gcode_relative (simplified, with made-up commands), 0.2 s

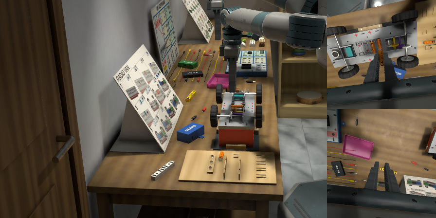R 488 -324 268, 0 0 -100, 35 94 0, 16. L 565 124 180, 1 0 -100, 39 92 0, 13. Base. Camera 1076 1739 760, -14 -92 -36, -98 18 -6

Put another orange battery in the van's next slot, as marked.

T1 G91 G1 X-0.1 Y-0.3 Z0.0
T2 G91 G1 X-19.4 Y-25.1 Z-24.6 A0.0 B0.1 C1.3 S0.0
